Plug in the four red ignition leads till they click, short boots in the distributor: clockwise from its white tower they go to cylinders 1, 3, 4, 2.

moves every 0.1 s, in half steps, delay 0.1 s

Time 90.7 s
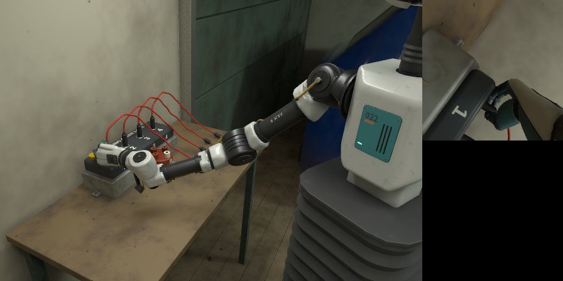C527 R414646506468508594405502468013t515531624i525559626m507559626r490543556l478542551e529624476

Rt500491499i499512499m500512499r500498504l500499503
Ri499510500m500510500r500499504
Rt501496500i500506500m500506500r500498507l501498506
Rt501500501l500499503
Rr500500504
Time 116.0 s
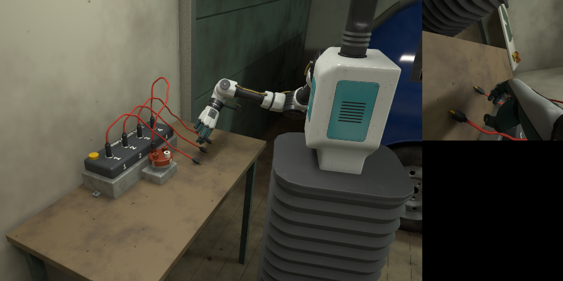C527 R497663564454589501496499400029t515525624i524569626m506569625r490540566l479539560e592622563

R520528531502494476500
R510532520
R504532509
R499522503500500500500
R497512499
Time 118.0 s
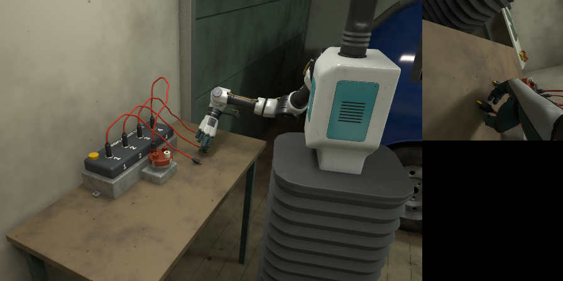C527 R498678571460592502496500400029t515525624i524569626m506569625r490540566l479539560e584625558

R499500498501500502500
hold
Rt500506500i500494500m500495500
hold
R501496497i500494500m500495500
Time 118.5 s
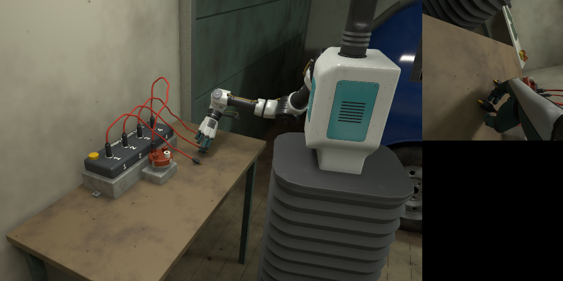C527 R497679571458591502496500400027t515526624i524568626m506568625r490540566l479539560e584626558

Rt500505500i500493500m500495500
Rt500504500i500494500m500495500
Rt500505500m500494500
Rt500499500i500499499m500494500
Rm500494500
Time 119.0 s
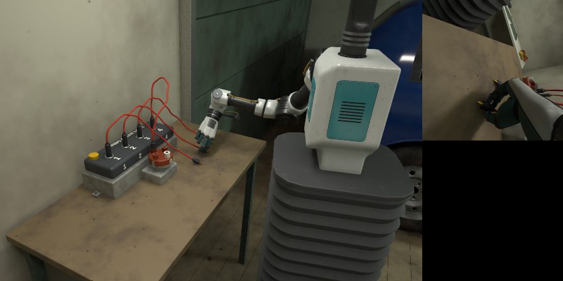C527 R497679571458591502496500400013t514531625i524560627m506559626r490540566l479539560e585626558

Rt501509497i499493498m500497498
Rt502523493i498488497m500494496r500500498l500500498
Rt503528490i498487496m499493495r500500497l501500497
Rt503525491i497487495m499491495
Rt503524491i497485495m499490495r500500497l501501497
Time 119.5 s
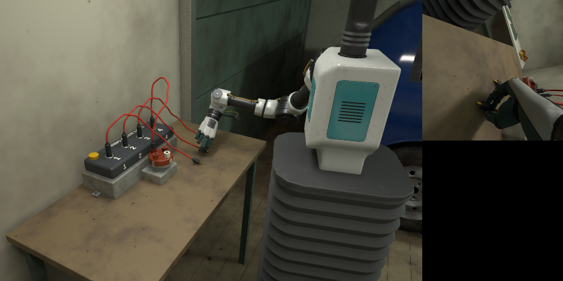C527 R497679571458591502496500400010t514533624i525559626m506557625r490540564l479539558e585626558

Rt504524491r500500497
Rt504525490i497485494m500489494l500500498
Rt504526490i496484494r500500497l500500498
Rm499488494l500500498
Rt504527489r500501497l500501498
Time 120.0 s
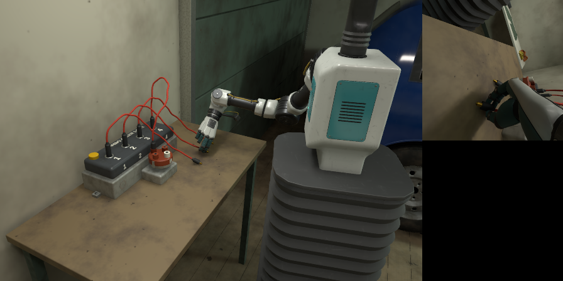C527 R497679571458591502496500400009t514534624i524559626m507557625r490540560l479540554e585626558

Rt504528489i497483494l500501498
R501488497t505529488i497483493m499488494
R501478497i496482493m500487494r499501499
R498458494t505530487m500486493l500501499
R495440491499502503500
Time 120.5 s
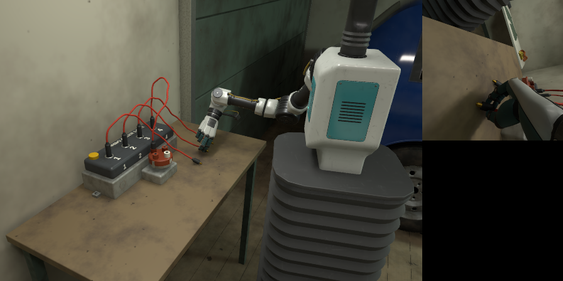C527 R497678571458591502496500400009t513534624i525559626m506556625r490541557l478541552e585625559

R487428482499504513500t505531486i497481492r500501499
R482428470497508527500
R476428460494510534500t505533486i496480492m498486493r500502499
R473428457493512539500
R467430453493510539500
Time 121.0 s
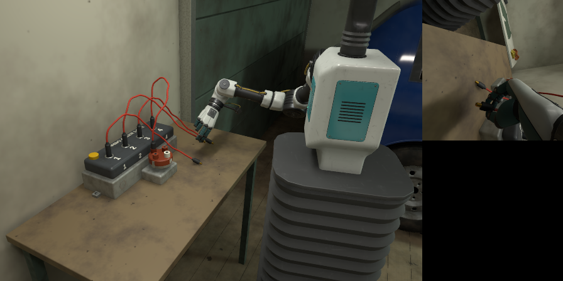C527 R493662566446584503491497400008t514534624i526558626m508556625r490542556l478542551e594620565

R466434451495510538500
R464436450495510538500
R461440448495512538500t505533485m498485492
R457448444495512538500
R455458438498512539500
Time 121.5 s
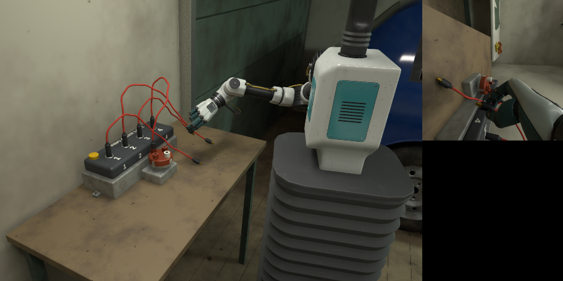C527 R484645555422562505484489402008t514534625i524559627m507556625r490543556l478542551e602616568

R455470438498512539500
R456484442500512539500
R455496444499510537500
R456506446499510537500
R462512450498510535500
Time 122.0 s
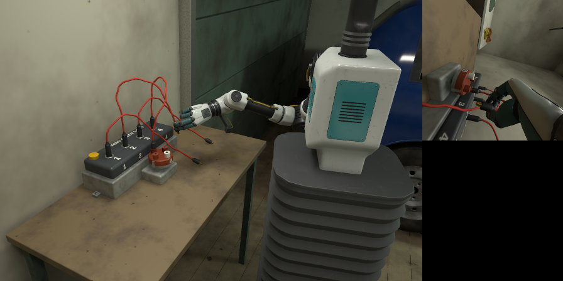C527 R473638541407534513479480404008t514534625i524559627m507556625r490543556l478542551e600633550

R468518456499510530500
R473520463499506520500
R476522471500502511500
R483520479500500506500
R491516486
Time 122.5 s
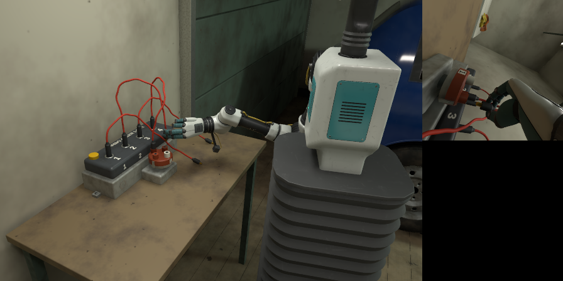C527 R464642531403514519478474406008t514534625i524559627m507556625r490543556l478542551e595643532

R497508493
hold
hold
hold
hold
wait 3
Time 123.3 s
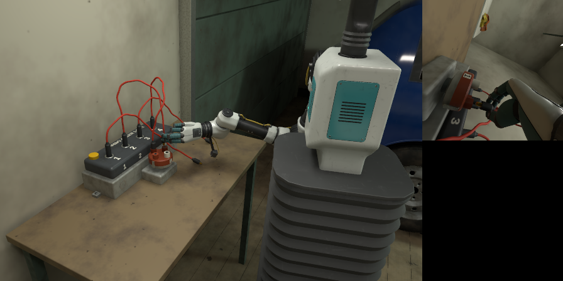C527 R463645530403512519478474406008t514534625i524559627m507556625r490543556l478542551e594644530

hold
R499498498504500499500
R500500500506502498500
R502502499509502496500
R502506499509500496500
R501508497508500499500
R499512498
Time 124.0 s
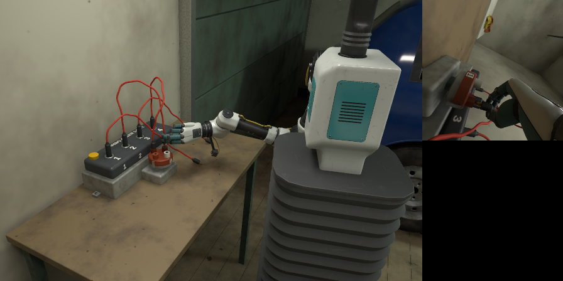C527 R463646530403513520478480405008t514534625i524559627m507556625r490543556l478542551e593644529

R502514499
R503514501
hold
R500504500
hold
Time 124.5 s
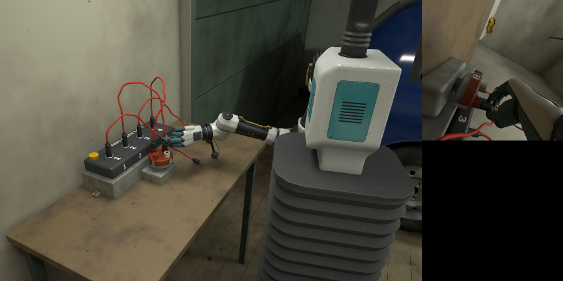C527 R464649530403513520477481405008t514535624i524559627m507556625r490543556l478542551e594644529

hold
hold
R500506500
R501510502t505534484i496478491m498484491
R501516502
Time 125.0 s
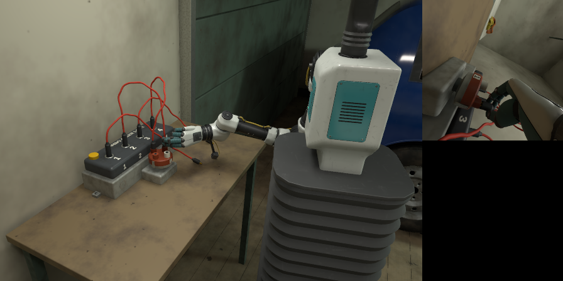C527 R464650530403512520478481405008t514535624i526559627m505556625r490543556l478542551e594644530

R500518504
R500518506i490480492m504485492
R501516508
R503516507501500497500
hold
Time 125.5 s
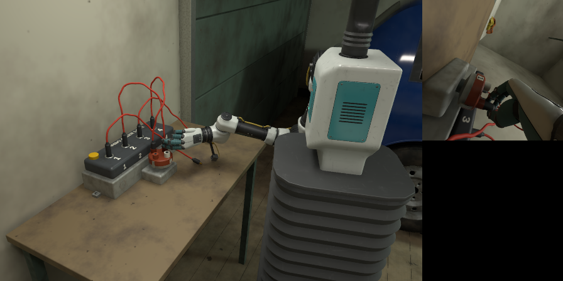C527 R464651531403511520478480404008t512537624i526561627m505558626r490543556l478542551e594643530

R501516504
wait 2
R501510502
R500504500
R499498498
R500494496
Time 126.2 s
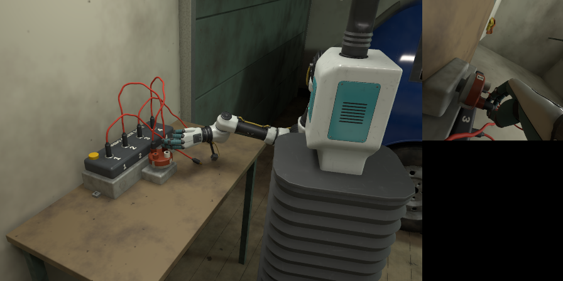C527 R464651531403512520478480404008t513537624i525561628m505558626r490543556l478542551e593643531

hold
hold
Rt505529487i495478491m499484492
Rt504523491i496481493m500487494
Rm500487494
Rt504526490i496481493m501486494
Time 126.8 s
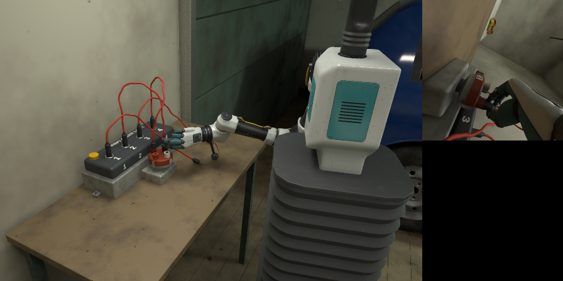C527 R463651531403513520478481404008t513536624i525561627m505557626r490543556l478542551e594644530

Rt504524490m499487494
Rt504525490
Rt503516494i496489496m500494496r500499502l500499501
Rt502500499i498501498m501505499r500498506l501498505
Rt501489500i500509499m501512500r500496507l501498508
R501498497t501488500i500509498m500513500r500498507
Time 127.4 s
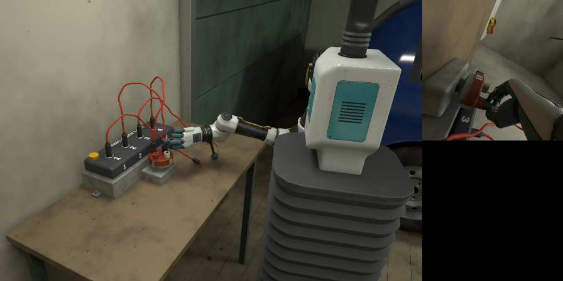C527 R463651531403513520478481404012t514534624i525562626m506560625r490542560l478540554e594644530

Rt501488500i498509499m500510500r500499505l500499504
Rt500495500i498503499m500503500r500500502
Rt500499500r500500501
Rt500501500i500499500
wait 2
R501496497
R507496497
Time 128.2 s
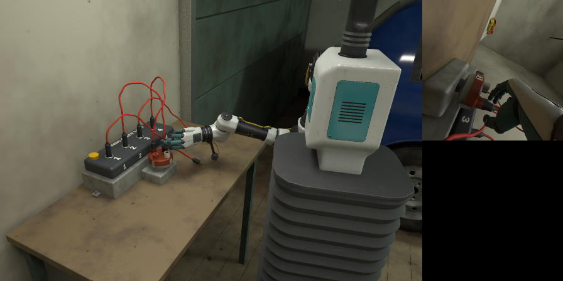C527 R464651531403513520478481404032t515523624i524570625m506570625r490540565l478539559e594644529

R524492495
R540490498499500498500
R550494513501498491500
R551500532501494480500
R548504554502492471500
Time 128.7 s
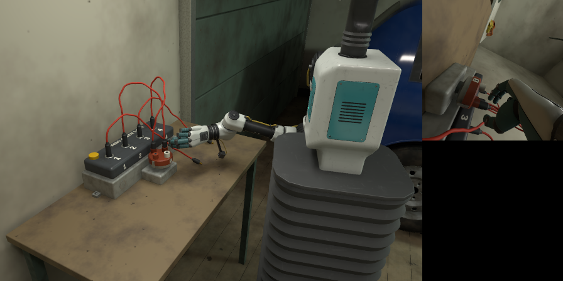C527 R471650532403517519478482404032t515523624i524570625m506570625r490540565l478539559e601643533

R543508567502490465500t500501500m500499500
R540510572500490461500t500507499i500498500m500496499l501500499
R540512572500490461500t500501500i500501500m500499500l501500500
R544512575502490461500t500509498i500496499m500496498r500501499l500500499
R544514577502490461500t500498500i500500501m500501500r500500501l500500501
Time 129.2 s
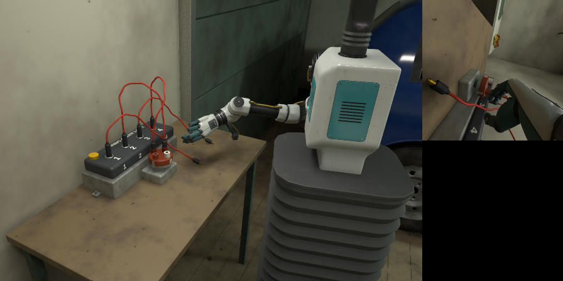C527 R484655551413548511482490402026t515527624i524569625m506568625r490540565l479539559e607624560

R544512582502490461500i500500501r500500501
R543514580502490461500m500502501
R543514580502488461500
R542514578500488461500
R541512574500490461500
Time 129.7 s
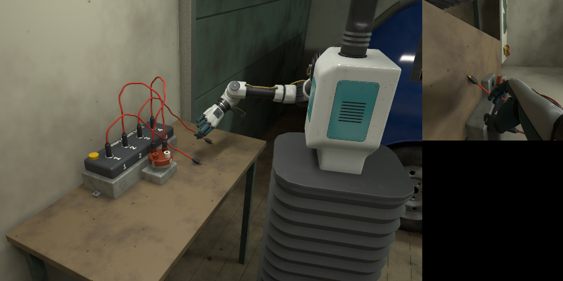C527 R495659569431572505489496401029t515525624i524569626m506569625r490540566l479539560e605612571

R537512569502490461500
R536514566502490461500
R532516563503490463500
R525520555502492467500
R518524542503494473500
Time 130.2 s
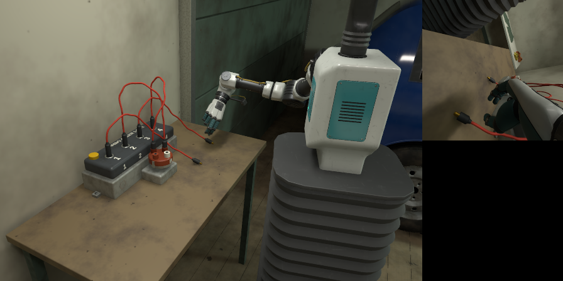C527 R505664587456590501497499400029t515525624i524569626m506569625r490540566l479539560e592612571

R508530527503496484500
R502532516502498493500
R496526506
R496516501
hold
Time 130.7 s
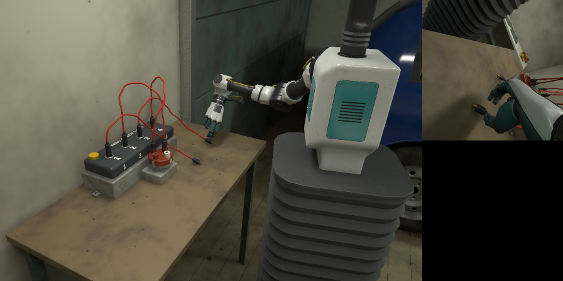C527 R506672593465594500499500400029t515525624i524569626m506569625r490540566l479539560e579615567

hold
R501496497
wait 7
R497506497501500502500
R494518496500502504500
R492524497500502506500
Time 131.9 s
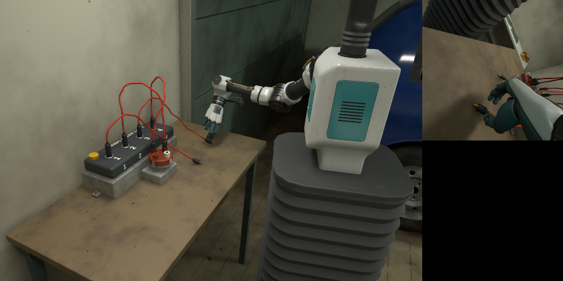C527 R505674593465594501499500400029t515525624i524569626m506569625r490540566l479539560e577616565

R492524497500502506500
R493518498
R495514498499502503500
hold
hold
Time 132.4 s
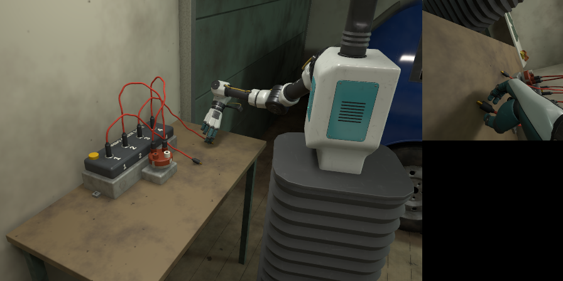C527 R503679593461592501497500400029t515525624i524569626m506569625r490540566l479539560e575617564

hold
Rt500504500i500493499m500496500
hold
Rm500496500
Rt500503500i500496500m500496500
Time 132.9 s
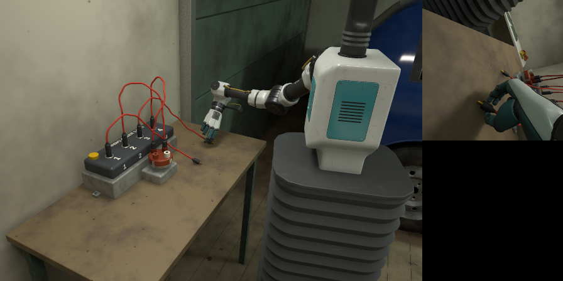C527 R503679593461592501497499400021t515528624i524563625m506565625r490540566l479539560e575617564

Ri500496500m500496500
Rt500503500m500496500
Rt500503500i500499500m500496500
Rt500498500i500501500m500496500
Rm500495500
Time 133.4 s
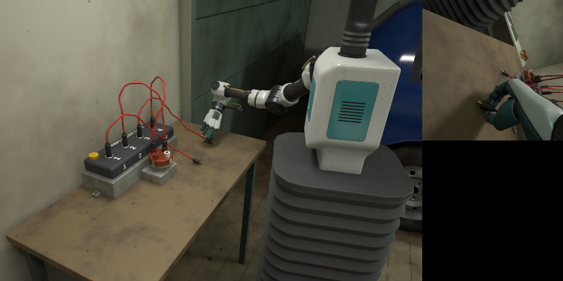C527 R503679593461592501497499400015t515530624i524561626m506559625r490540566l479539560e575617564

Rm500495500
Rm500495500
Rm500495500
Rt500506499i499498499m500498499l500500499
Rt501515497i499494498m500496497r500500497l501500498
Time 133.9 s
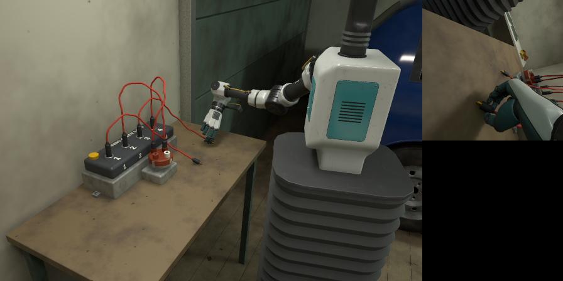C527 R503679593461592501497499400015t516527624i524561625m506554626r490540566l479539560e575617564

Rt501516496i499493498m499496496l501500497
Rm499494496r500500497
Rt501516495i499492498m499492496r500500497l501500497
Rt502519494i499491497m500490496r500500497
Rt502520493i498490497m500490495r500500497l501500497
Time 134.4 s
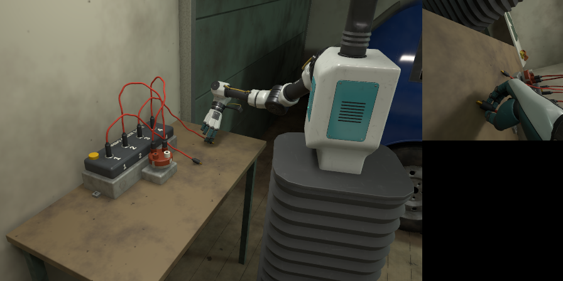C527 R503679593461592501497499400010t515532624i524559625m506554625r490540562l479539556e575617564

Rm499489495r500500497
Rt502521493i498489497l500500498
Rr500501497l500501498
R501486497m499489495
R501472497
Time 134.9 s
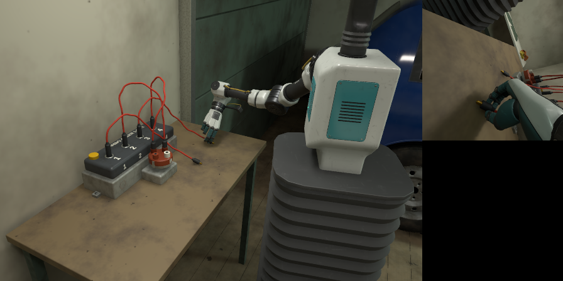C527 R503679593461592501497499400009t515532624i524559626m505554625r491540558l479540552e575617564

R500450489501500504500t502522492i498488495m500488494r499501499l500501499
R500434478500502506500
R498428456498506518500
R494430434495508527500t503527490i498486495m499487493r500502499l500501499
R494440427494508530500t503530488i497485494m498485492
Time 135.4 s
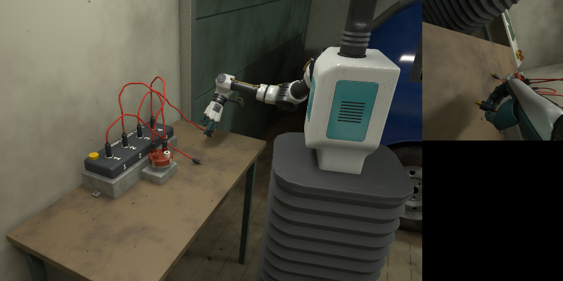C527 R502666588454589502495499400009t515532624i524558625m507553625r490541557l479541552e586615568

R491452437495508526500t503531487i497484494
R491462448495506521500t503532487m496484492
R490464450497506520500t503530487i497485494m497485492
R485456437497508525500t502524492i497488496m499488494
R479446416497510531500
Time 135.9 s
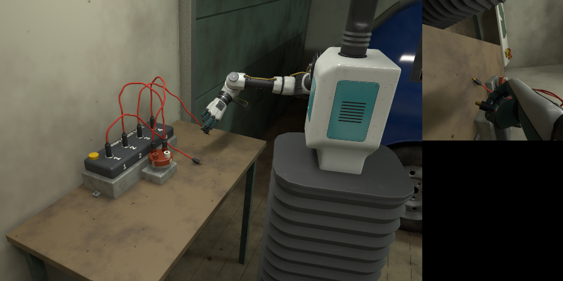C527 R499655573437578502489494401008t515532624i524558625m508552625r490543556l478542551e603605575

R476440402496510536500t502526490i497487495m497487493
R472442397497510537500t502530488i497485494m496486492
R473454412495510532500t503533486i497483493m496484491
R474468431497508525500t503534485
R476478443497506520500
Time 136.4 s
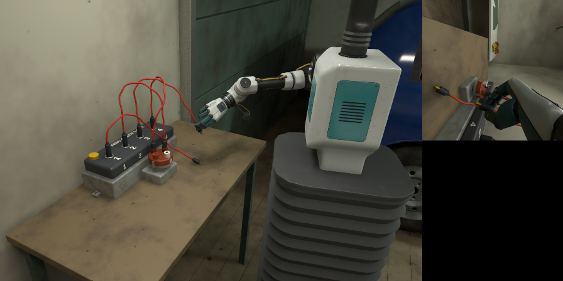C527 R492642550418557507483487402008t515532625i525557626m507552626r490543556l478542551e612599577

R477480445499504520500t503528489i496486495m498486493
R478482442499504520500t503525491i496488496m498488494
R478486442498506518500
R475490441498506518500t502524492m501488494
R476492443500506517500t502518495i499490497m504492496
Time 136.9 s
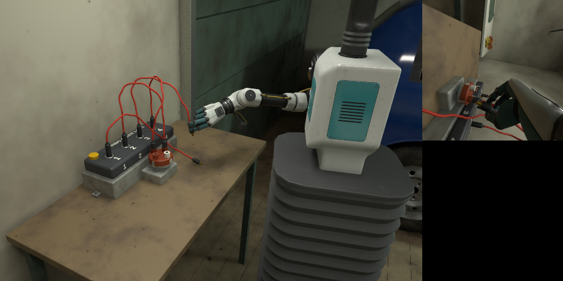C527 R487638537411544510481482404008t514531625i523558626m502551626r490543556l478542551e613623560

R474494443501504519500
R472498444500506517500t502522493i499488496m500489495
R471500445500506517500t502526491i498487495m499488493
R467500446500506517500t502527491i497486495m498487493
R449506445499506520500m497486493
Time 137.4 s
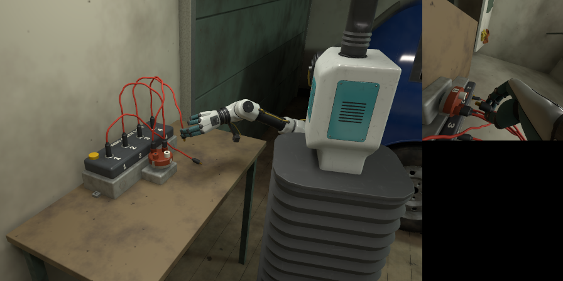C527 R481637525406531514479479404008t516531625i525557626m508551626r490543556l478542551e608640538

R425510443499506520500t502527490
R411514452499504520500
R415518473499504515500t502529489i496485494m497486492
R433524491500504511500t502532487i496483493m496484491
R453524501501502508500t503535485i496482492m497483490
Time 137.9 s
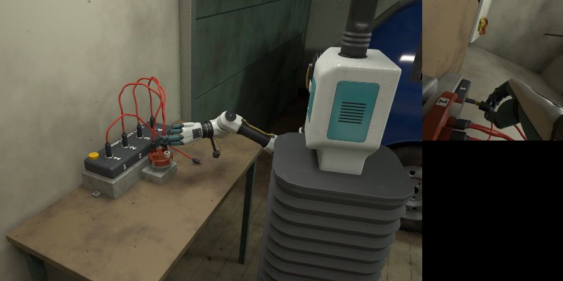C527 R462640515403516518478475406008t515531625i524557627m506551627r490543556l478542551e592648512

R473520502500500506500t504536484i496481491m499482489
R484514502t503531488i497484493m499485491
R493508498t503528490i498485495m499487493
hold
R501498497500502500500
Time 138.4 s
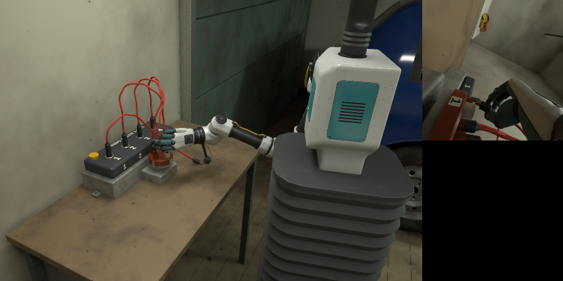C527 R456645516403512519479474406008t515531625i525557627m506550626r490543556l478542551e586647513

hold
hold
hold
hold
hold
hold
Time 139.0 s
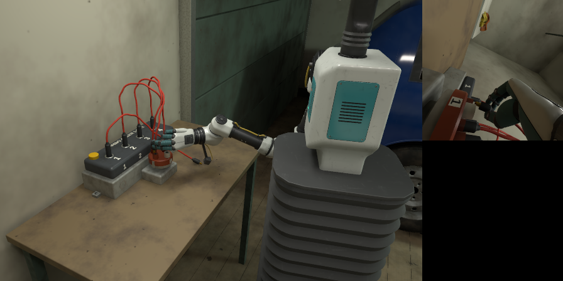C527 R457645516403512520478474406008t515531625i525557627m507550627r490543556l478542551e586647512

hold
hold
hold
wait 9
R499496496504500499500
hold
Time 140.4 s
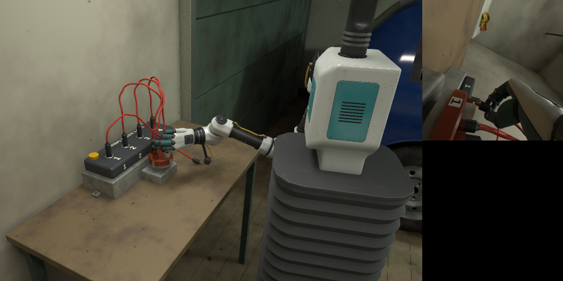C527 R457645516403513520478475406008t515531625i525557627m507550627r490543556l478542551e586647512

R499496496506500498500
R501498497505500496500
R499498496509498495500
R499498496512500491500
R499498496515500490500
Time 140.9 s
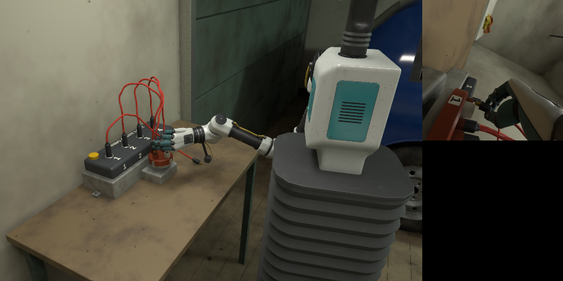C527 R456645515403514520478480405008t515531625i525557627m507550627r490543556l478542551e585647511

R499498496515500490500
R499500496514500491500
R499502498509500495500
R501506497505500496500
R502510499
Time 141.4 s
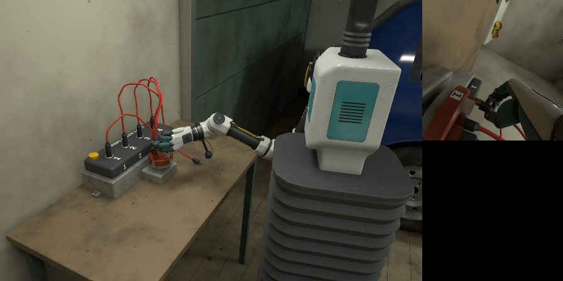C527 R456646515404519522477491403008t515531625i525557627m507550627r490543556l478542551e582647507

R502512499
R500512500
R500508500
Rt503532488i496483493m498485491
Rt503530489i496484494m498486492
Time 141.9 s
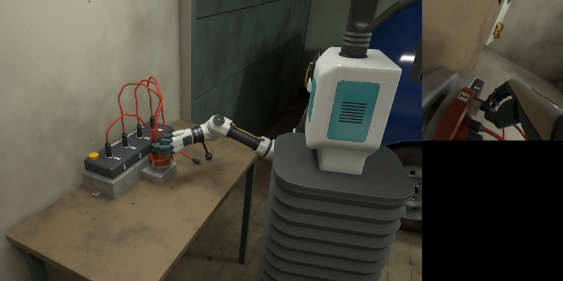C527 R456648515404519522476492403008t515531625i525557627m507550627r490543556l478542551e583647507

Rt503532488i495484493m498485491
Rt504535486i494482492m499483490
R499500498t504534486m499484490
R500504500t503530489i498484494m499486492
R500510500t503532488
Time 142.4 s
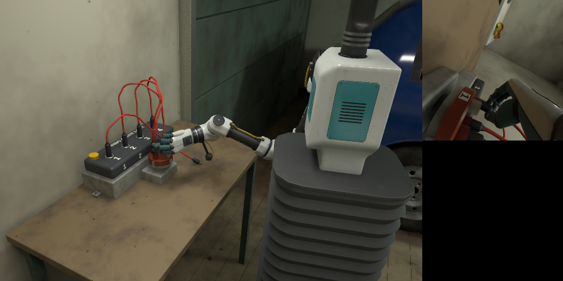C527 R456649516404519522476492403008t515531626i523557627m506549626r490543556l478542551e583647507

R501514502t504535486i497482493m499485491
R501518502t504538484i495481492m499483490
R501520504t505539483i495480491m499482489
R501518504i496479491
R501520504
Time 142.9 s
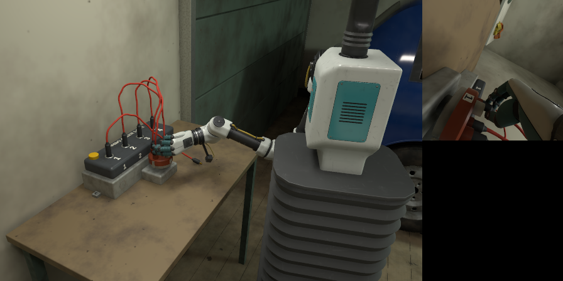C527 R456650516404518522477492403007t515532625i527557627m506549626r490543556l478542551e584647508

hold
hold
R498510501
R499504498
R499498496
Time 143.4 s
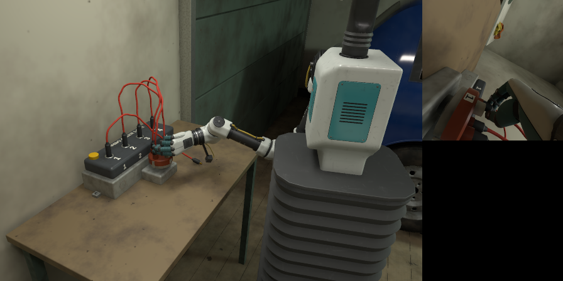C527 R456650516404518522477492403007t514532625i521558627m506550626r490543556l478542551e584647509

R498492494
hold
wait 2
R499496496t503534485i499480492m499485491l500500501
Rt502518493i501491496m500499496r500499502l501499503
Rt500499498i503507499m501516500r500498505l501498507
